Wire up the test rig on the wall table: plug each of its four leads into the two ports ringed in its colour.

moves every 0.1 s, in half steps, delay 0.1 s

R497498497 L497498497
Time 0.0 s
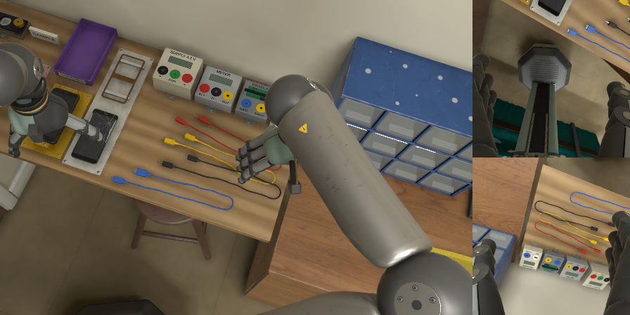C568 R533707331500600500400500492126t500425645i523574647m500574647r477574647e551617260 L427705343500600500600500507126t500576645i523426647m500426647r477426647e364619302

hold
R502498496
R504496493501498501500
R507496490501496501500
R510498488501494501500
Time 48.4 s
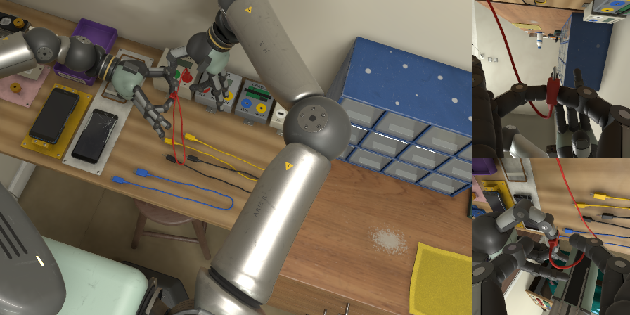C568 R485729391453588490584541466040t500470645i523603629m500528646r477603629e536652323 L480738385591526468533500595006t500514627i523416643m500490630r477422645e350706363

R496506490499492499500t500502500m500498500
R489514483499486496500t500505500m500495500
R484520480499488496500
R482520478499492496500t500505500m500495500
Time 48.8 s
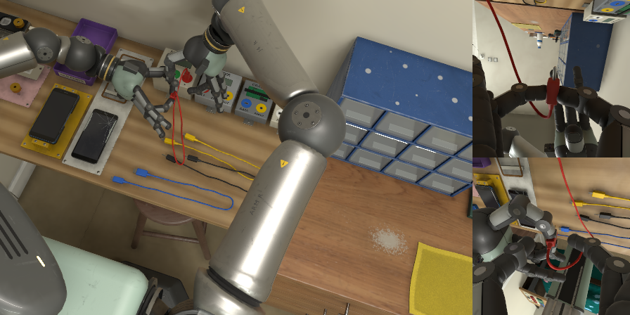C568 R483732389455588486587540471035t500473645i523603629m500525646r477603629e534652324 L480738385591526468533500595006t500514627i523416643m500490630r477422645e350706363

R485516481t500504500m500495500
R489510485500498500500t500504500m500495500
R496506490t500504500m500495500
R497504494t500504500m500495500
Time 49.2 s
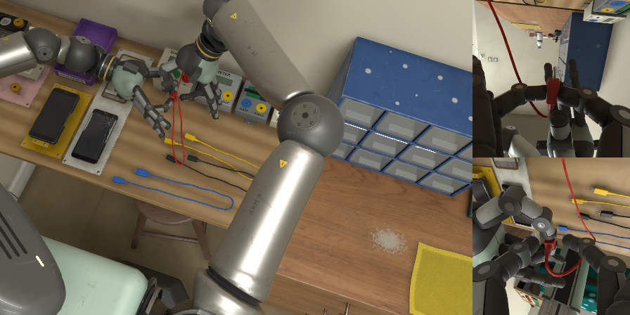C568 R480735386457589484588538473024t500478645i523603629m500520646r477603629e534653325 L480738385591526468533500595006t500514627i523416643m500490630r477422645e350706363

R499500496t500504500m500495500
R499500496t500504500m500495500
Rt500504500m500495500
R499500496t500504500m500495500
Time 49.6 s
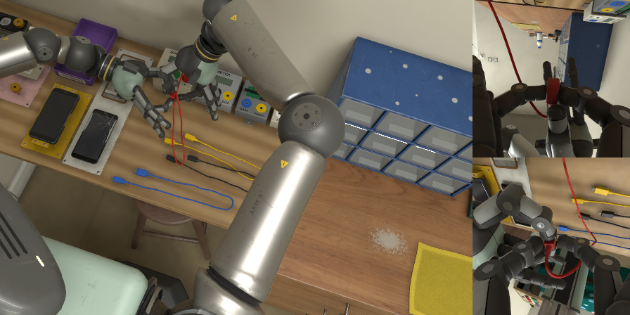C568 R480736386457589484588538473014t500482645i523603629m500514647r477603629e535654325 L480738385591526468533500595006t500514627i523416643m500490630r477422645e350706363

Rt500499500m500495500
Rm500495500
Rm500494499
Rm500493499
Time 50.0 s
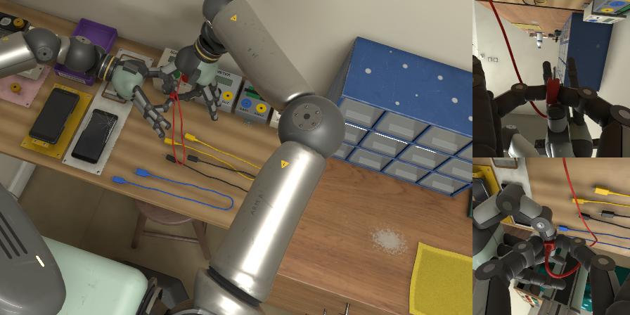C568 R480736386457589484588538473012t500481645i523603629m500511647r477603629e535654325 L480738385591526468533500595006t500514627i523416643m500490630r477422645e350706363

Rt500507498i500499501m500489495r500499501 Lt500492496i500496498m500515491
Rt500518492i500496504m500473484r500496504 Lt500497499i500499499m500506498
R499498496t500528486i500494505m500460471r500494505 Lt500501500i500501500m500501500
Rt500528484i500494505m500458468r500494505 Lm500500499
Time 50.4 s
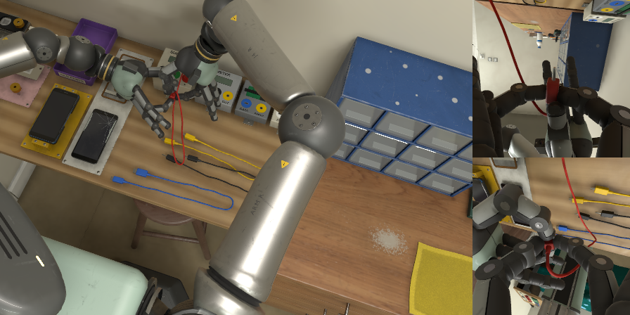C568 R480736385457589484588538473007t500484644i523601631m500508646r477601631e535654325 L480738385591526469533500595007t500514627i523415643m500490631r477422645e350706363

Rt500527486i500494505r500494505 Lt500501500i500500501m500500499
Ri500494505r500494505 L500500497t500501500i500498499
Ri500493505r500493505 Lt500503500i500496498m500497500r500495498
R500498497 Lt500508501i500492495m500491500r500489494
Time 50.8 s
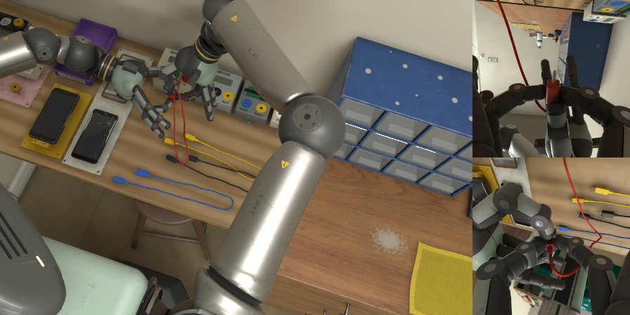C568 R480736385457589484588538473005t500486643i523594637m500508646r477594637e535654325 L480738385591526468533500595010t500516627i523415642m500488631r477422645e350706363

Lt500510501i500488492m500489499r500486492
Rt500525487i500496503r500496503 Lt500509502i500488491m500494500r500484489
Ri500495503r500495503 Lt500503501r500487491
Ri500496502r500497502 Lt500498501i500494494r500490492
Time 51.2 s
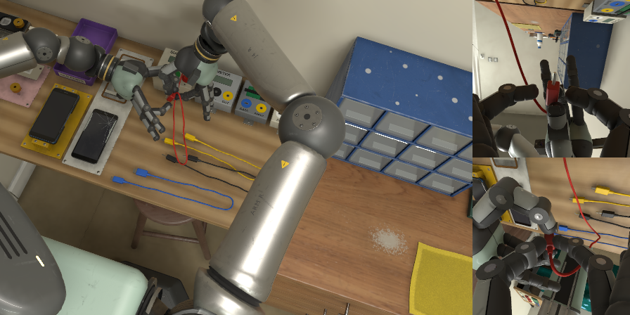C568 R480736385457589484588539473005t500486643i523588640m500508646r477588640e535654325 L480738385591526468533500595028t500525629i523403634m500479630r477406636e350706363

Ri500499500r500500499 L499498499i500496496m500501500r500494495
Ri500499501r500499500 L486498502
Ri500497502r500498501 L474498508
Ri500498501m500458468r500495502 L467500509503500506500t500499500i500499499r500499499
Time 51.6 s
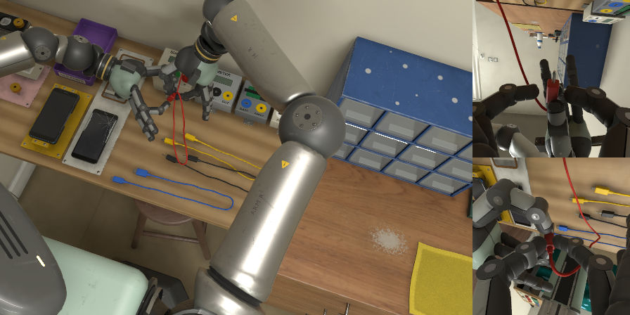C568 R480736386457589484588539473005t500486643i523586642m500508646r477585642e535654325 L478738385591526468533500595025t500522629i523399630m500480630r477399630e349705363

R500498497500502500500i500502499 L466504507507502513500
R504500502499508499500i500501499r500496502 L476508503510504526500
R510502507496516496500r500496502 L484512501514504536500i500499500
R518504516493530493500i500501499 L487514498518504546500
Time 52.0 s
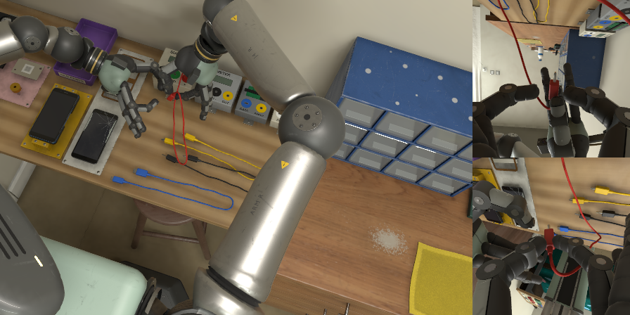C568 R480736386457589485587537469005t500486643i523584643m500508646r477580644e535654325 L471740387586540469534499594024t500522629i523398629m500480630r477398629e346700363

R523506525489540491500i500499500 L486518497521506552500
R527506529486548488500i500497501 L487518498524506555500
R529506534485554487500 L487520498524506555500
R529508534485558487500i500496502 L487520498524506555500
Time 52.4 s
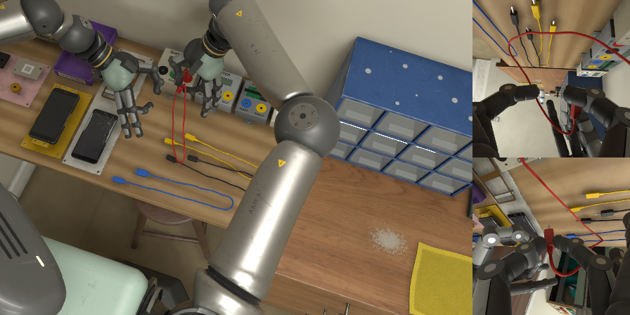C568 R485737393460591491575527440005t500486643i523582643m500508646r477578645e534656326 L468745387564573475538498592024t500522629i523397629m500480630r477398629e353688370

R529508534486558488500i500496502e478506512 L489520497524506555500
R530506535488560490500e478504512 L490520495524506555500e600430522
R530506535489560491500e477510513 L489522494522504553500e609416511
R530508535489560491500e475516515 L489518497520504547500e609418502
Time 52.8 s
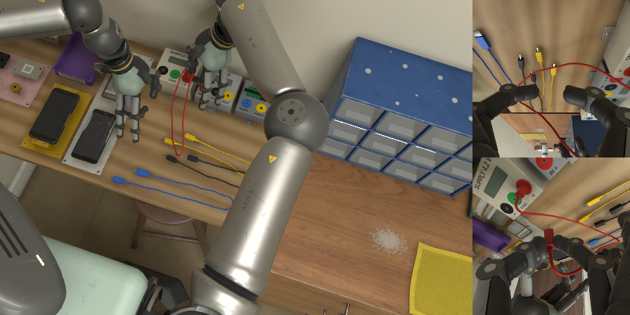C568 R492739401465594498543514411005t500486643i523578645m500508646r477577645e530658328 L465751387529595488543498590024t500522629i523397629m500480630r477398629e371675375

R529510534489560494500e470512515 L490516498517504542500e601432493
R523516528489560494500e476516512 L493512498513502529500e580458491
R516522523492560494500 L494508497509502519500e557476491
R508534514492560494500 L496502496504502510500e533488494
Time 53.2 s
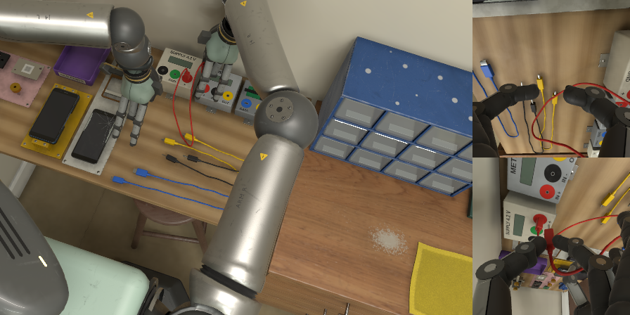C568 R498743409470595505499505400005t500486643i523578645m500508646r477577645e526660330 L462754388503600499545500589024t500522629i523397629m500480630r477398629e390661375

R503542506493558496500
R501542501496552498500
R500536500496542498500
R501532499497528500500
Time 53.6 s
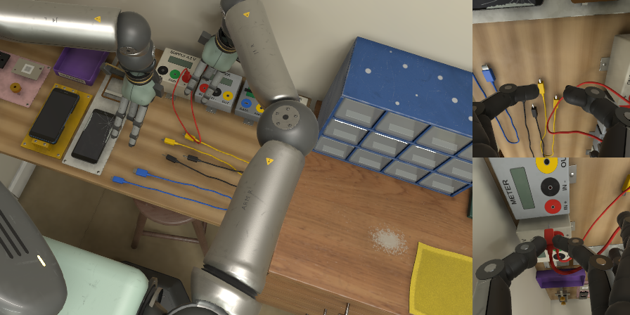C568 R499752411476596511460501409005t500486643i523578645m500508646r477577645e529667330 L462755388500600500545500589024t500522629i523397629m500480630r477398629e394659374

R499528499500514500500
R499516496500504500500
R497502497
hold
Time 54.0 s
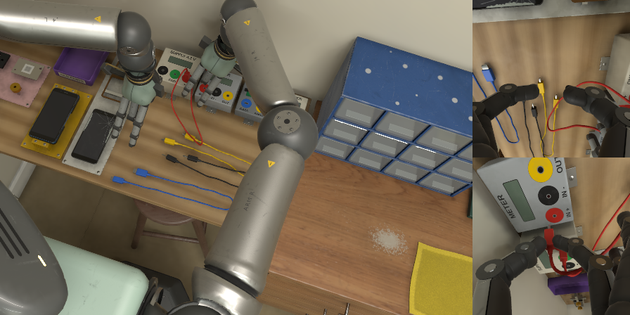C568 R499757412477597513451500413005t500486643i523578645m500508646r477577645e529671330 L462755388500600500545500589024t500522629i523397629m500480630r477398629e394659374

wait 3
L499498499
hold
hold
R500506486497500500500
R501514477
R502516482497500500500 L499500499
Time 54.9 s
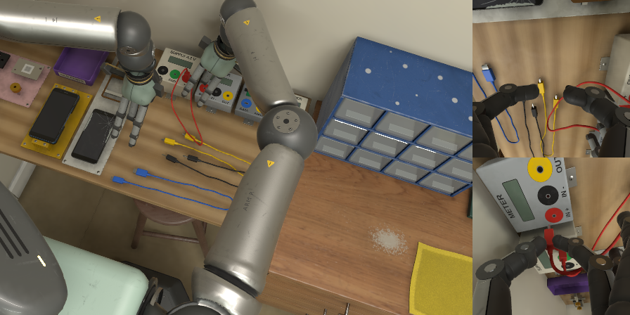C568 R499757411477597512451499413005t500486643i523578645m500508646r477577645e529672330 L462755388500600500545500589024t500522629i523397629m500480630r477398629e394659374

R500510492
R497506497
R496506498m500458467
R496504498
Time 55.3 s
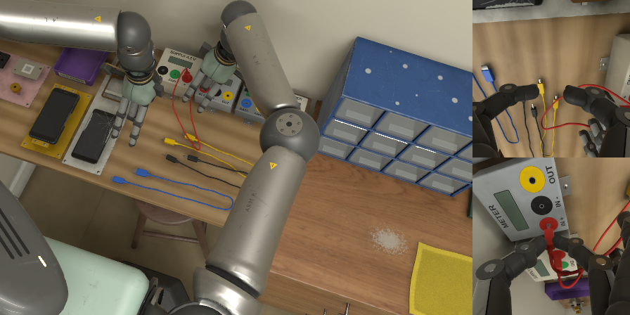C568 R499760409477597511451498413005t500486643i523578645m500508646r477577645e530673330 L462755388500600500545500589024t500522629i523397629m500480630r477398629e394659374

hold
hold
hold
R497498497
R496500498
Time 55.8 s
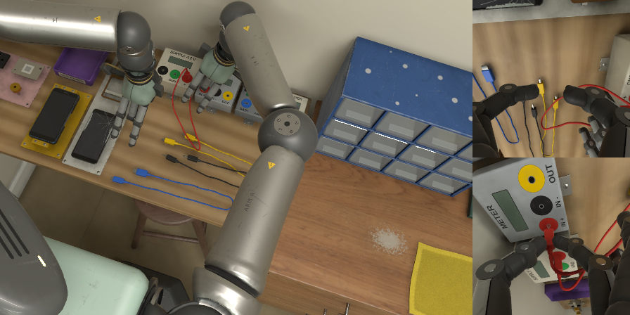C568 R499761409477597511451498413005t500486643i523578645m500508646r477577645e530674330 L462755388500600500545500589024t500522629i523397629m500480630r477398629e394659374

R494502500
R496502498
R496504498
R496506498
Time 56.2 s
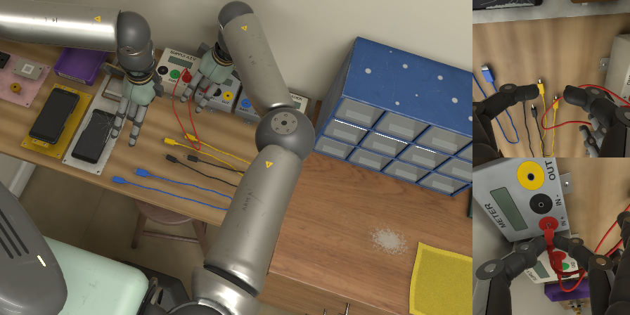C568 R498761410477597511451498413005t500486643i523578645m500508646r477577645e529674330 L462755388500600500545500589024t500522629i523397629m500480630r477398629e394659374

R497506497
R500506497
R502508496
R500510494
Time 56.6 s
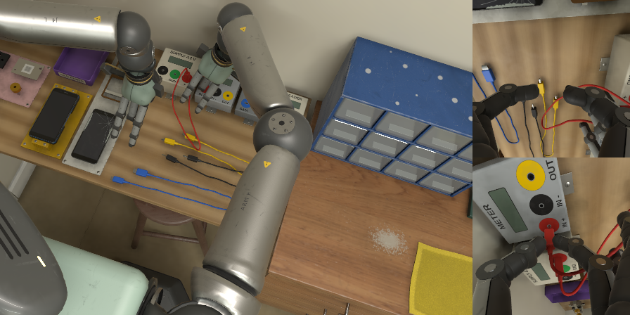C568 R498763410477597511451498413005t500486643i523578645m500508646r477577645e528675331 L462755388500600500545500589024t500522629i523397629m500480630r477398629e394659374

hold
hold
L499498499
hold
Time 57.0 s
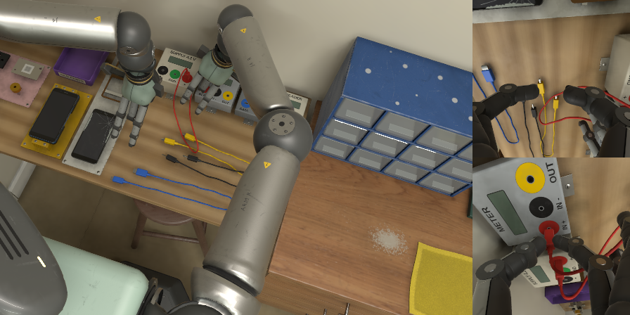C568 R498764410477597511451498413005t500486643i523578645m500508646r477577645e528675330 L462755388500600500545500589024t500522629i523397629m500480630r477398629e394659374

hold
R502508496
R500514494501500499500
R500516494t500524488m500457466
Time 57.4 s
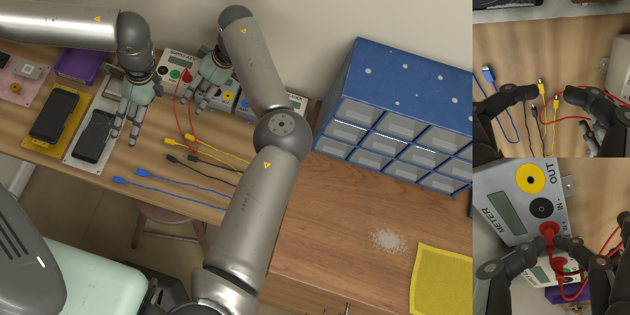C568 R498764410477597511451498413005t500486643i523578645m500508646r477577645e528676330 L462755388500600500545500589024t500522629i523397629m500480630r477398629e394659374

R500520494
R500524497
R500526497m500458467
R502526496t500526486m500459469
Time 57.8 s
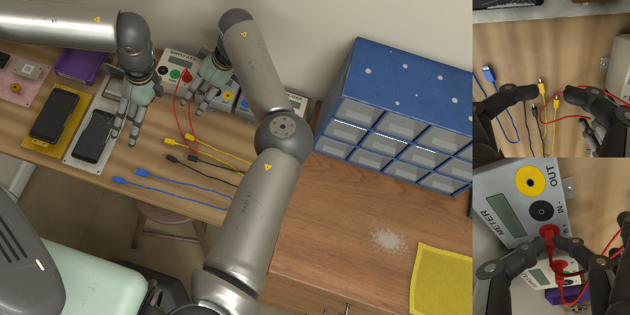C568 R498766410477597512451499413005t500486643i523578645m500508646r477577645e529677330 L462755387500600500545500589024t500522629i523397629m500480630r477398629e394659374

hold
hold
R502522493
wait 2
R502514493t500513495m500476488
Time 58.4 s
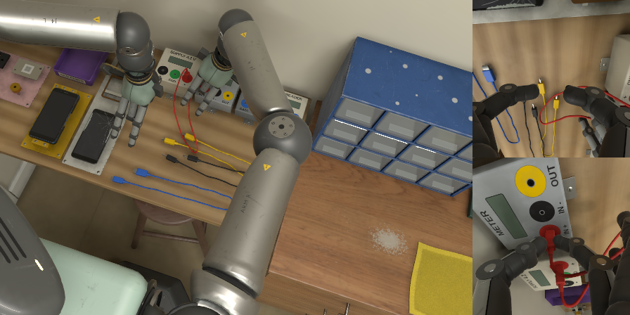C568 R498766410477597512452500413005t500486642i523578645m500509646r477577645e528677330 L462755387500600500545500589024t500522629i523397629m500480630r477398629e394659374

R502506493t500499500m500499500
R502502493m500500501
R500496494m500500499
R499480496t500500499m500500499
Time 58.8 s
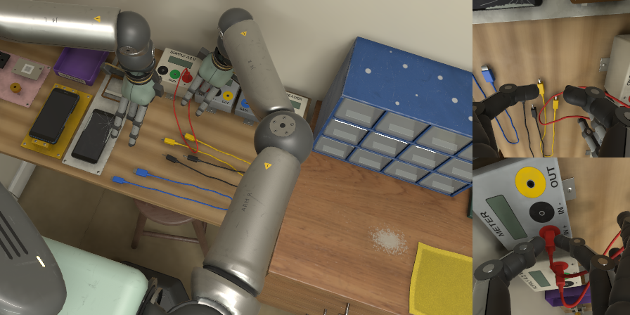C568 R498766410478597511451499413009t500484643i523578645m500511647r477577645e529677330 L462755388500600500545500589024t500522629i523397629m500480630r477398629e394659374

R496462496503500500500m500500499
R495444494511500495500t500496500i500502499m500504499r500502499
R493436490522500488500t500489502i500513493m500512500r500513493
R492426486533500480500t500485502i500518489m500515500r500519489
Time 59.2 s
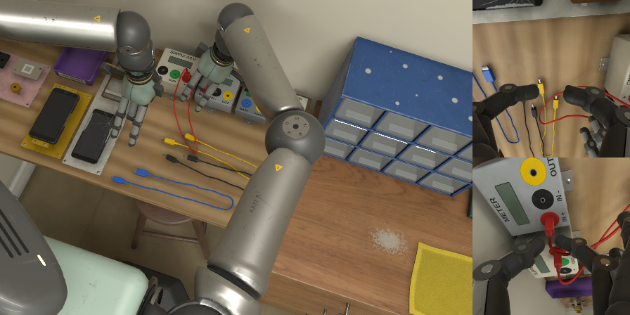C568 R498757409480597517452505413013t500483642i523579645m500513646r477578645e533673328 L462755388500600500546500589024t500522629i523397629m500480630r477398629e394659374

R494420481543498476500t500487502i500518488m500513501r500518488
R497422476543488476500i500513491r500512491
R504434469535474479500t500496500i500508494r500508494 L502498496
R515458467515458486500t500499500r500505496 L513500493e523492495
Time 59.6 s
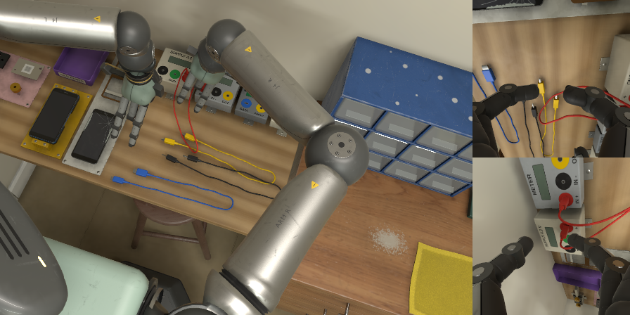C568 R497741406494589544461539417040t500469645i523599632m500527647r477598632e547665319 L462755388500600500545500589024t500522629i523397629m500480630r477398629e394659374

R527478467496446493500t500501500i500502498 L529504490500498500500e538488491
R531486466487440495500 L550504483e554492488
R531488466487440495500 L566508477
R528486466487440495500i500503497 L580516472500498500500
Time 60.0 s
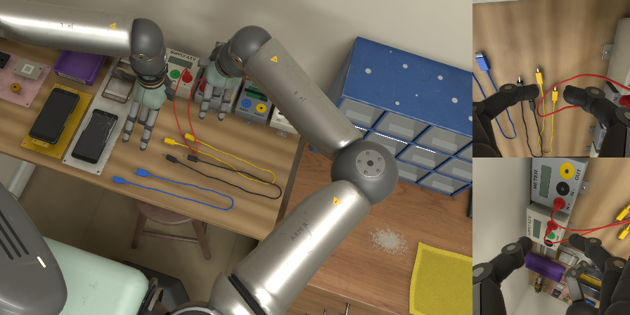C568 R503736399483591538499538408040t500469645i523600631m500528647r477602630e555661310 L470756385500600500545500589024t500522629i523397629m500480630r477398629e401657372

R528486466489440497500 L585526467
R528488466493440498500 L563542477501498499500
R528488466497440503500 L536554486
R527488467498440507500 L517548492
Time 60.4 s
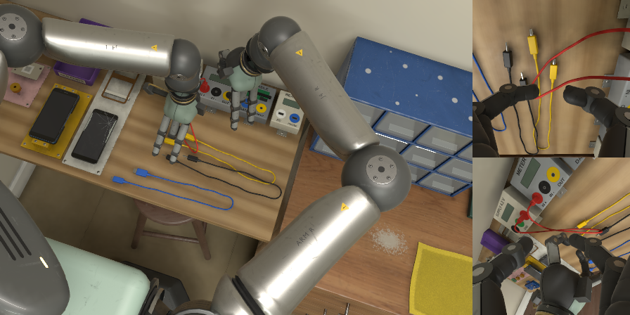C568 R510734391471593521541532414040t500470645i523601631m500528647r477602630e558657307 L486763380500600500543501590024t500522629i523397629m500480630r477398629e417662368

R527486467500442511500 L506534495
R527488467501440513500i500503497 L500516497
R527488467501440510500
R522488471503448509500 L499500499
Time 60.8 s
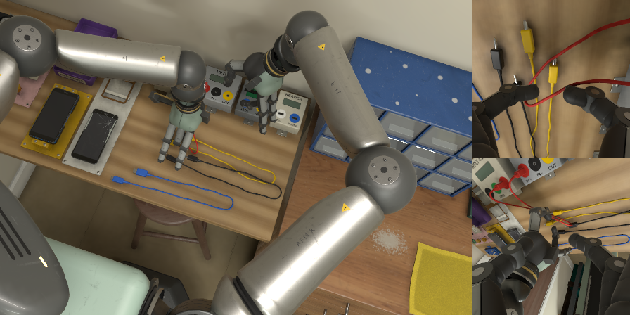C568 R516731384457590504571537440040t500470645i523601631m500528647r477602630e558655305 L488770379500600500543500590024t500522629i523397629m500480630r477398629e421668366

R518490475501456507500
R513494479500466506500
R507496488500476503500 L496496498500498500500
R502496493500488503500
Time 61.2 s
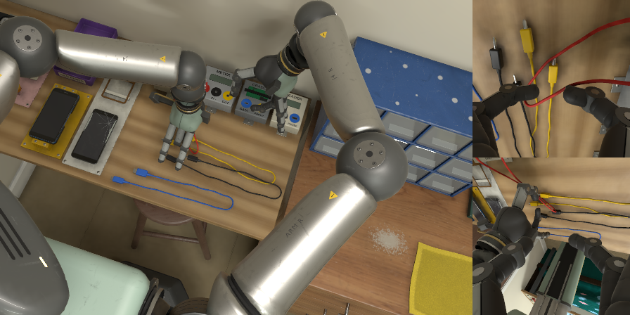C568 R520730379453588491583541463040t500470645i523600631m500528647r477602630e554650309 L488770379500600500543500590024t500522629i523397629m500480630r477398629e421668366

L497498497
hold
hold
R497500497
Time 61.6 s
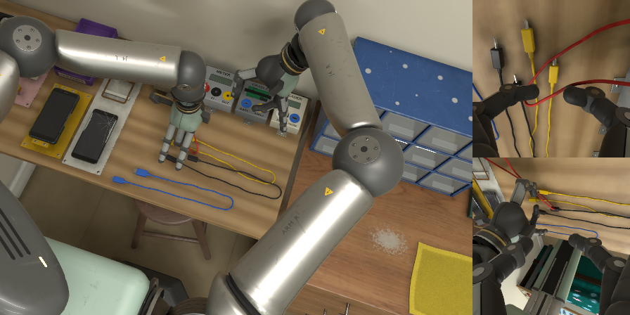C568 R521729379452587490584542466040t500470645i523600631m500528647r477602630e552650310 L488770379500600500543500590024t500522629i523397629m500480630r477398629e421668366

hold
R494500497
R493500498 L494498500
hold
hold
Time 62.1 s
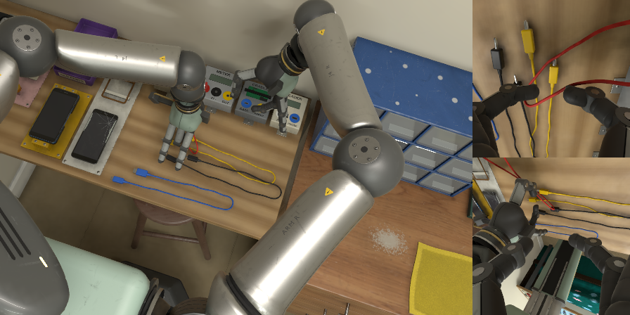C568 R520730379452587490584542466040t500470645i523600631m500528647r477602630e553650310 L487770379500600500543500590024t500522629i523397629m500480630r477398629e421668366

hold
L493490493500498500500
L486480485500496500500
R497498497 L474476481500492500500
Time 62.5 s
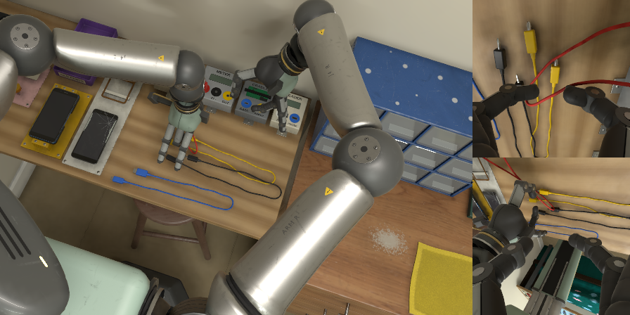C568 R520730379452587490584542466040t500470645i523600631m500528647r477602630e552650310 L487769378500600500542500591024t500522629i523397629m500480630r477398629e420668367

L460480480500488500500
L451496488500486500500
L448512497500488500500
L459518503500492500500
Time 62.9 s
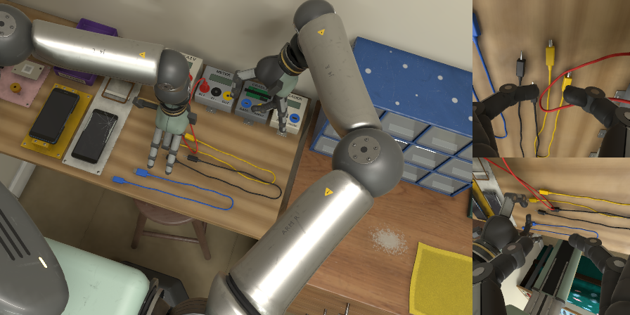C568 R520730379452587490584542466040t500470645i523600631m500528647r477602630e552650310 L478766375500600500534500594024t500522629i523397629m500480630r477398629e412666370

L474516505500494500500
L489510502
hold
hold
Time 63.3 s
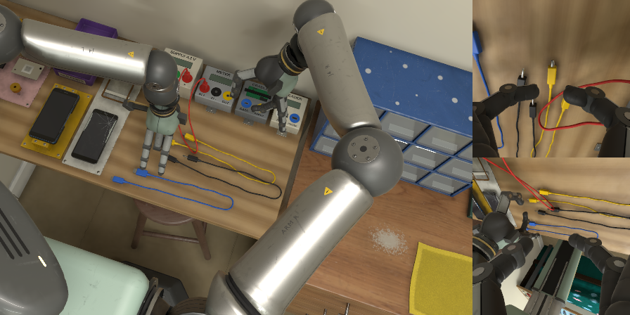C568 R520730379452587490584542466040t500470645i523600631m500528647r477602630e552650310 L474770376500600500530500595024t500522629i523397629m500480630r477398629e407668372

hold
R482498501 L497512497
R465498503 L497524497
R445498505 L497532497
